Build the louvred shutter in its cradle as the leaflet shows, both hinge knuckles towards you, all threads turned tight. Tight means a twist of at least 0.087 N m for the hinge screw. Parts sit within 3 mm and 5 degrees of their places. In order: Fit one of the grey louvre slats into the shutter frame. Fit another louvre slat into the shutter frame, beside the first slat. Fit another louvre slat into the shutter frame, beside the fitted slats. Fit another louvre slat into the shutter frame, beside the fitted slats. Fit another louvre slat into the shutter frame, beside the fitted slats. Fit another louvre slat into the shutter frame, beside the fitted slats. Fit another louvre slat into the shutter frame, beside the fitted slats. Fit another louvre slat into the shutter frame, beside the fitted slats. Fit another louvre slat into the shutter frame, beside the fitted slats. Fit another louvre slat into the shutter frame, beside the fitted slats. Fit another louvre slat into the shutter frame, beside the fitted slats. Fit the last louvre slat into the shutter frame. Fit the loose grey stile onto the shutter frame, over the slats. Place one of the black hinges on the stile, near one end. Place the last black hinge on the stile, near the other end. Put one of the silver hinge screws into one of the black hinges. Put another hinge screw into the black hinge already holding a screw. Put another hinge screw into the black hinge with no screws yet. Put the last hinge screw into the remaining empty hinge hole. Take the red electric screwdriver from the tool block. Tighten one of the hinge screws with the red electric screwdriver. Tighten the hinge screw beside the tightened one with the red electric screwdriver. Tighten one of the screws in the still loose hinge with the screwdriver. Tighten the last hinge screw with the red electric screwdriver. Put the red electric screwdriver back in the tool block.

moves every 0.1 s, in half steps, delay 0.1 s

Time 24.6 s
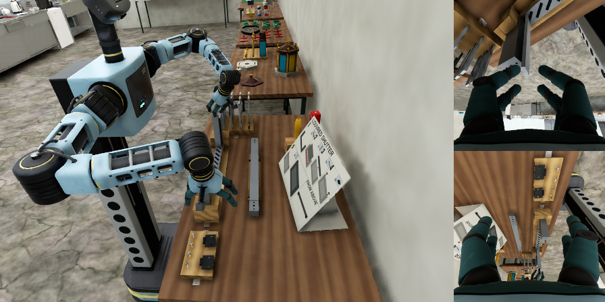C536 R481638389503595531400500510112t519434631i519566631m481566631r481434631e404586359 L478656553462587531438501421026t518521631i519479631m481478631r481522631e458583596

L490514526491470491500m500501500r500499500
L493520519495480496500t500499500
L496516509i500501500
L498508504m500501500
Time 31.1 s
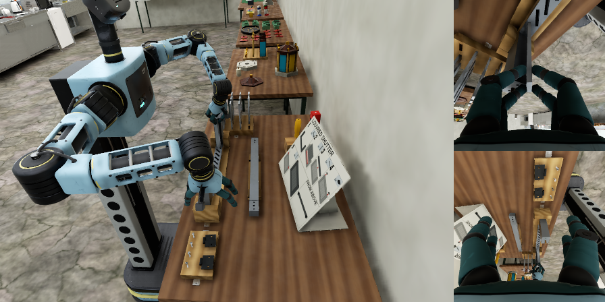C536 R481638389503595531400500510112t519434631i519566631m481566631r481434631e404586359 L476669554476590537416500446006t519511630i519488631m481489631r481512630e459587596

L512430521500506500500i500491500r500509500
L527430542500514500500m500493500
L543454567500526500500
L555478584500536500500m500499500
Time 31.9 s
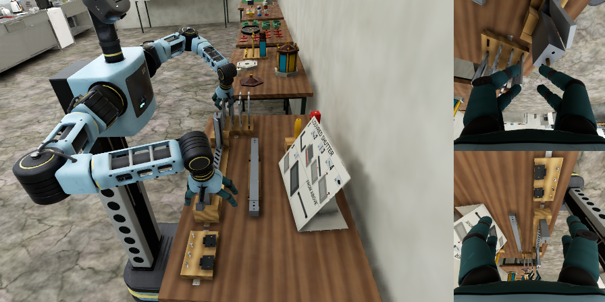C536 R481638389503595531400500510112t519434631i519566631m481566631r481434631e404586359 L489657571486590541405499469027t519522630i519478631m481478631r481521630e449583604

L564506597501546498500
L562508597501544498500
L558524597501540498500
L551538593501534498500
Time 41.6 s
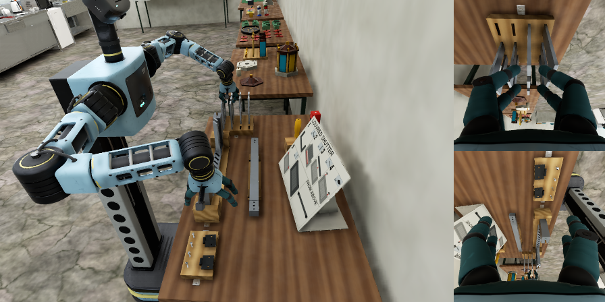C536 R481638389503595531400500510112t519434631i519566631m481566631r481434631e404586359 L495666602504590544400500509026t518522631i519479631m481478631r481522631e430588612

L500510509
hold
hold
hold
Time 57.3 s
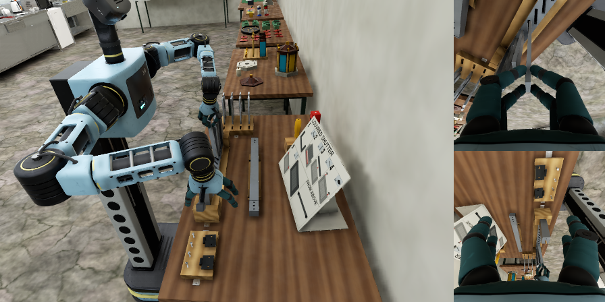C536 R482639389503595531400500510112t519434631i519566631m481566631r481434631e404586359 L470662534485596526416502446002t518508630i519489630m481489630r481507630e463589592

hold
hold
L503506504
L505510504501500498500
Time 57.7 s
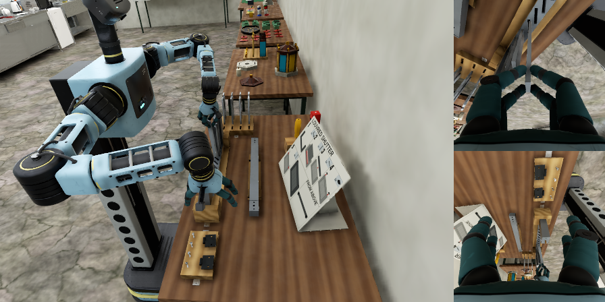C536 R481638389503595531400500510112t519434631i519566631m481566631r481434631e404586359 L470662534486596526416502446002t518508630i519489630m481489630r481507630e463589592

L503514504
L501512503
L499508502
L499504502
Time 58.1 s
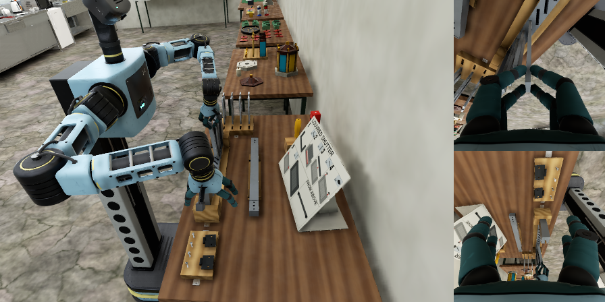C536 R481638389503595531400500510112t519434631i519566631m481566631r481434631e404586359 L470664534486595526416503446002t518508630i519489630m481489630r481507630e463590592

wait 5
L496498503
hold
hold
L497500501
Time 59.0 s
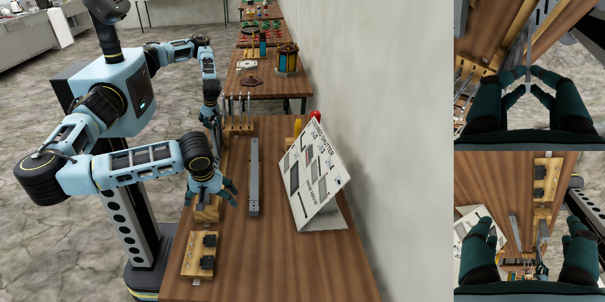C536 R481638389503595531400500510112t519434631i519566631m481566631r481434631e404586359 L470665534486596526416503446002t518508630i519489630m481489630r481507630e463590592

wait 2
L497504501
L497506501
L496510505
L495510506
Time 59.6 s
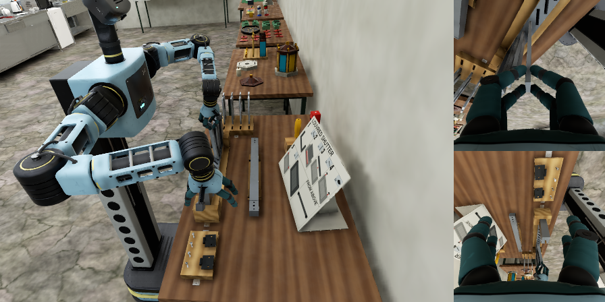C536 R481638389503595531400500510112t519434631i519566631m481566631r481434631e404586359 L470665534486595526416503446002t518508630i519489630m481489630r481507630e463590591

L499510502504500502500
L505508494508500506500
L519508478514500511500
L527510466519500516500
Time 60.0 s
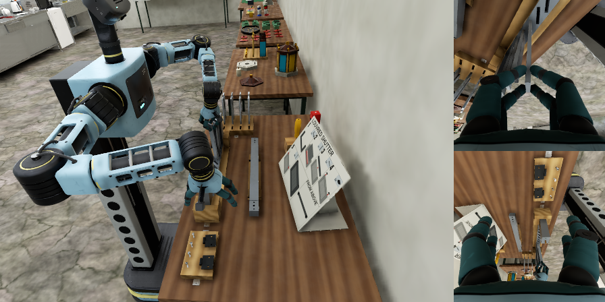C536 R481638389503595531400500510112t519434631i519566631m481566631r481434631e404586359 L471667534484594529416503446002t518508630i519489630m481489630r481507631e464591590

L523508471516500512500
L510504483
hold
Li500518491m500519490
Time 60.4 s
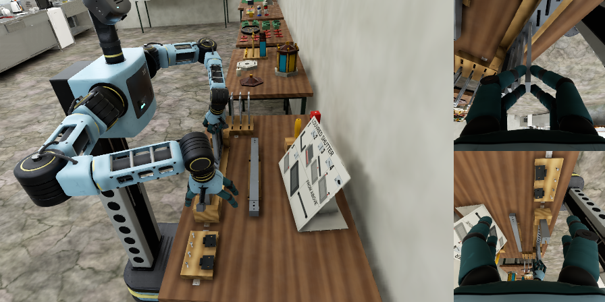C536 R482639389503595531400500510112t519434631i519566631m481566631r481434631e404586359 L474668529478590537416501446002t518508630i519489630m481489630r481507630e471593580

hold
hold
L501502498501500503500t500492497i500514494m500514493r500487494
L503504495t500497499i500505498m500505498r500496498
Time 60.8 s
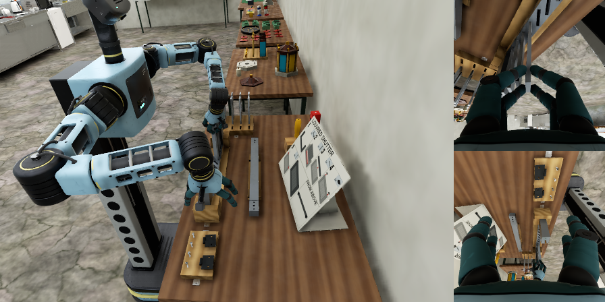C536 R481638389503595531400500510112t519434631i519566631m481566631r481434631e404587359 L474668530478591537416502446002t518508630i519489630m481489630r481508631e471593580

L500506496t500501500i500499500m500499500r500501500
L499500497502500501500t500503500i500497500m500497500r500503500
L497474501t500505500i500495500m500495500r500504500
L501446507t500513500i500488500m500488500r500513500
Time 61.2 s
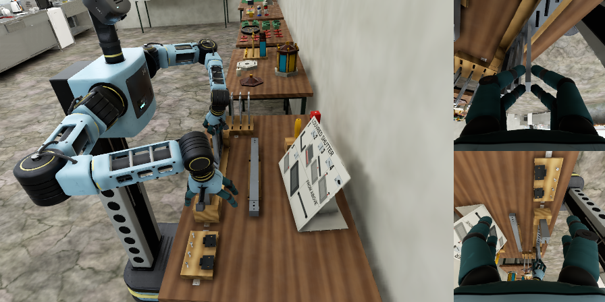C536 R481638389503595531400500510112t519434631i519566631m481566631r481434631e404587359 L474669529477590538416501446007t518510631i519487631m481486631r481510631e472593579

L513432528500504500500t500511500i500491500m500492500r500511500
L527436555500510500500t500507500i500496500
L543458585500518500500m500499500
L554480604500522500500e456476559
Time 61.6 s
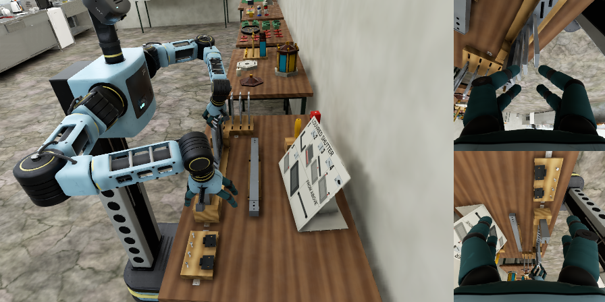C536 R481638389503595531400500510112t519434631i519566631m481566631r481434631e404587359 L477658534478590538414501449027t518521631i519478631m481478631r481521631e470589583

L561496614502526501500e455484556
L562502616502526501500e453486551
L562504616502528501500
L562504616500528500500
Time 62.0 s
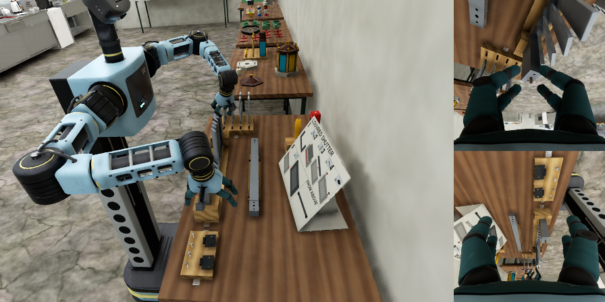C536 R481638389503595531400500510112t519434631i519566631m481566631r481434631e404586359 L488657553483590541408500462026t518521631i519479631m481478631r481522631e462586593

L562502616501528498500
L563502617501528498500
L563502617503528499500
L563504617503528499500
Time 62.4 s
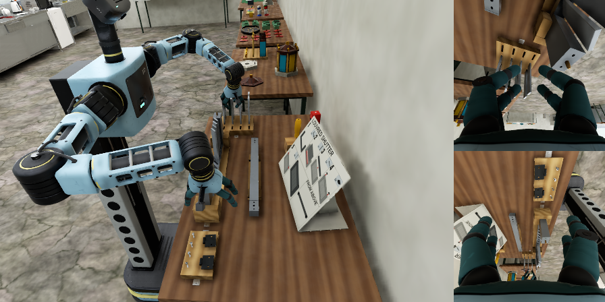C536 R481638389503595531400500510112t519434631i519566631m481566631r481434631e404586359 L501658575491590542402500479026t518522631i519479631m481478631r481522631e452586601

L562504616503528499500e473498516
L562504616501528498500e478496514
L562502616501528498500e485494508
L562506616501528498500
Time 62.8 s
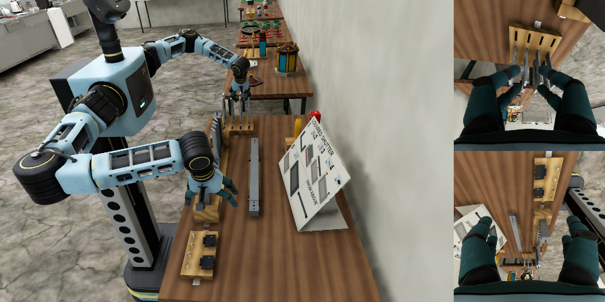C536 R481638389503595531400500510112t519434631i519566631m481566631r481434631e404586359 L512658594497590543400499495026t518522631i519479631m481478631r481522631e448585604

L558520615501526498500
L550536608501522498500
L534548587503514499500
L519552562
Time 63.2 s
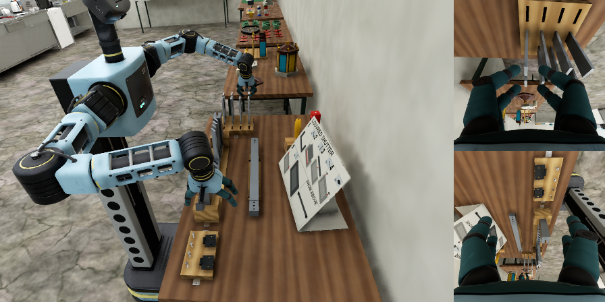C536 R481638389503595531400500510112t519434631i519566631m481566631r481434631e404586359 L521663612503590543400499507026t518522631i519479631m481478631r481522631e449587604

L508538535
L501520516501502498500
hold
hold
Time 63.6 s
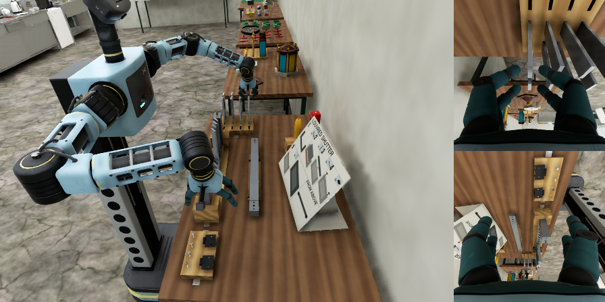C536 R481638389503595531400500510112t519434631i519566631m481566631r481434631e404586359 L522668617503590544400499509026t518522631i519479631m481478631r481522631e450589603

hold
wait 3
L499498497
hold
hold
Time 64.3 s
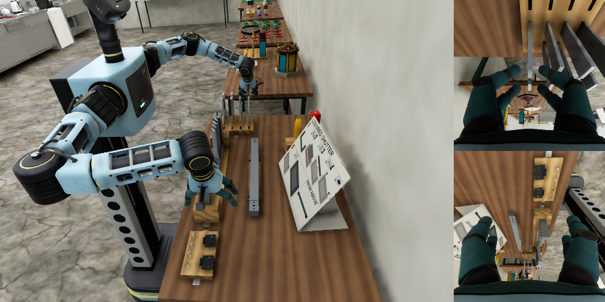C536 R481638389503595531400500510112t519434631i519566631m481566631r481434631e404586359 L522668617504590544400500509026t518522631i519479631m481478631r481522631e450589603

hold
L498516499t500496500i500504500m500504500r500495500
L496530500
L496538500t500496500m500504500
L497532501t500496500i500504500m500504500r500495500
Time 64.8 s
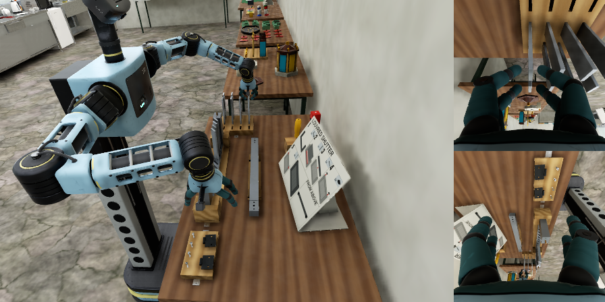C536 R481638389503595531400500510112t519434631i519566631m481566631r481434631e404586359 L522671616504590544400499509020t518518631i519482631m481481631r481518631e451590602

L498520499t500496500m500504500r500495500
L498510499t500496500i500504500m500504500r500495500
Lt500496500i500504500m500504500r500495500
L497496501t500496500m500504500r500495500
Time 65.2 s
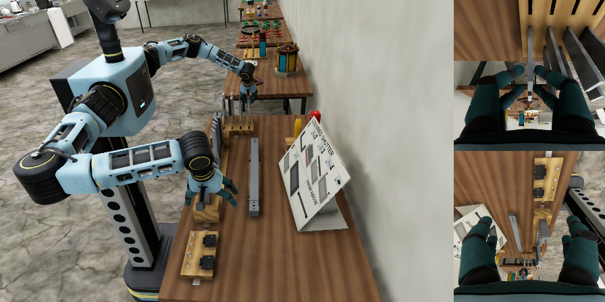C536 R481638389503595531400500510112t519434631i519566631m481566631r481434631e404586359 L522675616504590544400500509013t518514631i519485631m481485631r481513631e452591601

L497468501t500496500i500504500m500504500r500495500
L498434499t500496500m500504500r500495500
L496398494i500501500m500499500r500500499e475466519
L493382481t500496498i500506497m500507497r500493496e473464516
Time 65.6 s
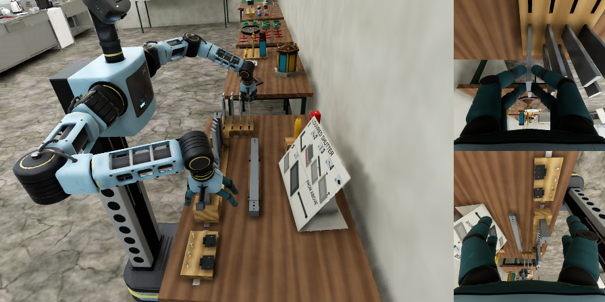C536 R481638389503595531400500510112t519434631i519566631m481566631r481434631e404586359 L522671617504590544400500509005t518510631i519488631m481488631r481509632e450590603

L484398450500494500500t500492496i500514494m500515494r500486493e485468508
L475428415500486500500t500489494i500519490m500520490r500481490
L467464384500480500500i500518491
L463488369500478500500m500518491r500482491
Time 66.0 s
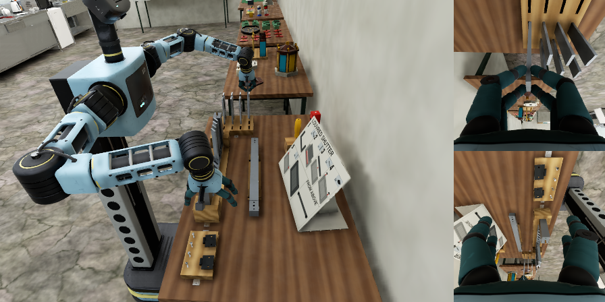C536 R481638389503595531400500510112t519434631i519566631m481566631r481434631e404586359 L520654610503590544400500507002t518508630i519489630m481489631r481508630e447584605

L462500362499476502500i500517492
L460504361499476502500
L459506360499476502500e556492458
L458506362500476500500
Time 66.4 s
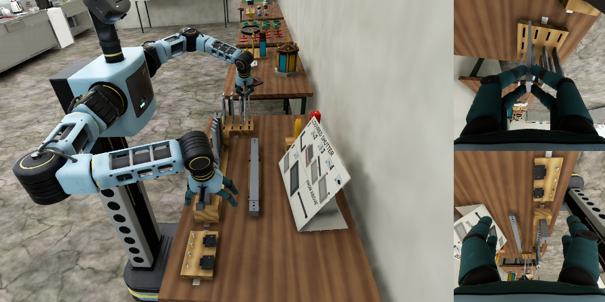C536 R481638389503595531400500510112t519434631i519566631m481566631r481434631e404586359 L513652584497590544400501492002t518508630i519490630m481489630r481508630e454584600

L459506363500476500500
L460506361499476502500
L460506361499476502500
L459506360497476501500
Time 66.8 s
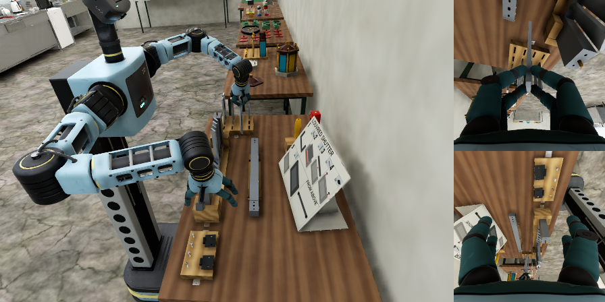C536 R481638389503595531400500510112t519434631i519566631m481566631r481434631e404586359 L507653564492589544402501480002t518508630i519490630m481490630r481508630e461583594

L459506360497476501500e559510420
L459506360497476501500e557510414
L460506361500476500500e553510408
L459506363500476500500e547512403
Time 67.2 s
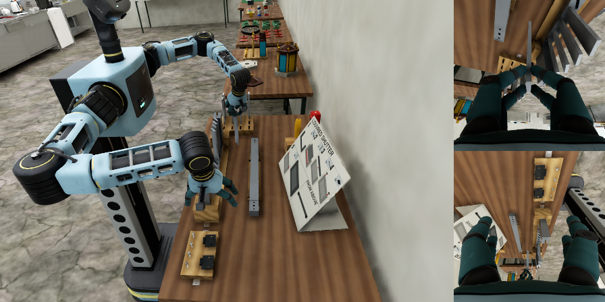C536 R481638389503595531400500510112t519434631i519566631m481566631r481434631e404586359 L501654540486590542406500467002t518508630i519490630m481489630r481508630e471585581

L459506363498476499500
L457504364497476501500
L452506375497476501500
L443508397497480501500
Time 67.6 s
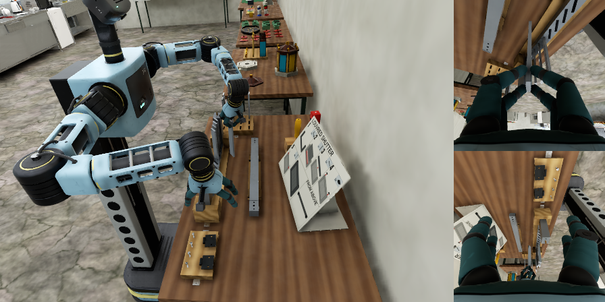C536 R481638389503595531400500510112t519434631i519566631m481566631r481434631e404586359 L494655516480589540411501454002t518508630i519490630m481490630r481508630e478587564

L430508455493486497500
L421510517488492492500
L415510575486496489500e472492609
L412510604484500488500
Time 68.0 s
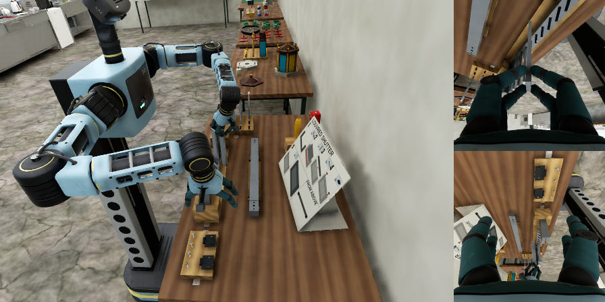C536 R481639388503595531400500510112t519434631i519566631m481566631r481434631e404586359 L484656505478591536416501446002t518508630i519490630m481489630r481508630e480590559

L419508608485500490500
L428508594488500492500
L457518561
L485528531496500498500
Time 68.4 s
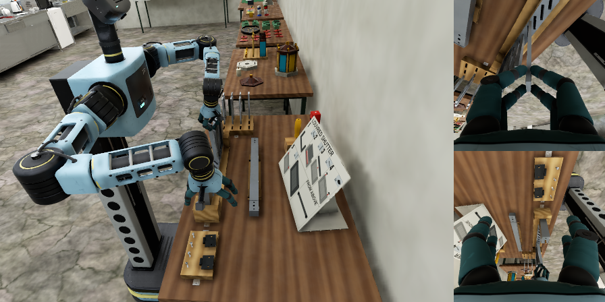C536 R481638389503595531400500510112t519434631i519566631m481566631r481434631e404586359 L471658522485595527416502446002t518508630i519490630m481489630r481508630e471589581

L502526510
hold
hold
hold
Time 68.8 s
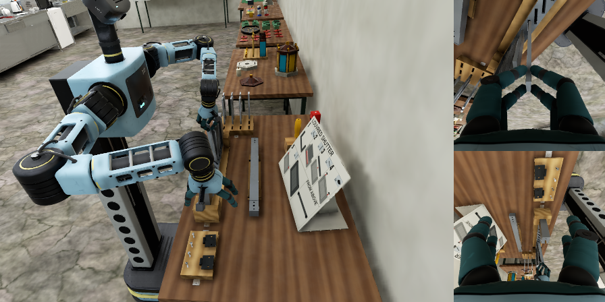C536 R481639389503595531400500510112t519434631i519566631m481566631r481434631e404586359 L469662525485596526416502446002t518508630i519490630m481489630r481508630e468590585

hold
hold
hold
hold
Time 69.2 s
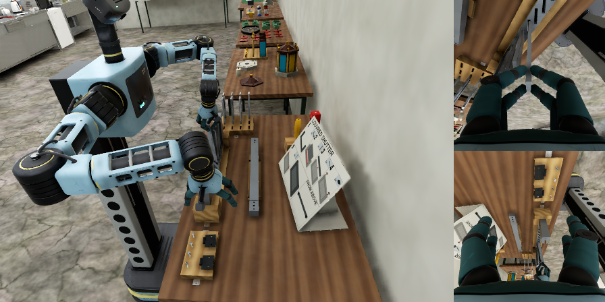C536 R481638389503595531400500510112t519434631i519566631m481566631r481434631e404586359 L469662525485596526416502446002t518508630i519490630m481489630r481508630e468590585

L498498504
hold
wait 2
L501506503
L503514504
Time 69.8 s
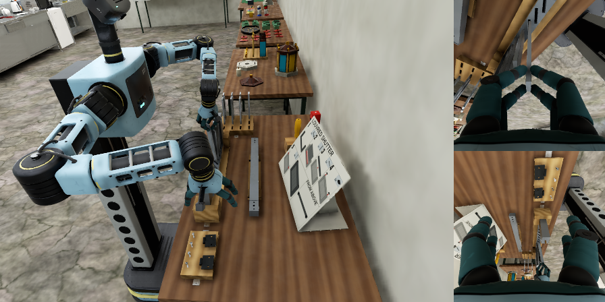C536 R481638389503595531400500510112t519434631i519566631m481566631r481434631e404586359 L469662526486596526416502446002t518508630i519490630m481489630r481508630e468590585

L503518504
L501514503
L499508502
hold
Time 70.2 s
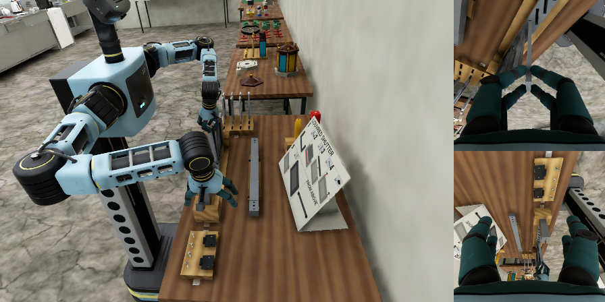C536 R481638389503595531400500510112t519434631i519566631m481566631r481434631e404586359 L470664526485596526416502446002t518508630i519490630m481489630r481508630e468591585

hold
hold
L497504501
L497508501
L496510505
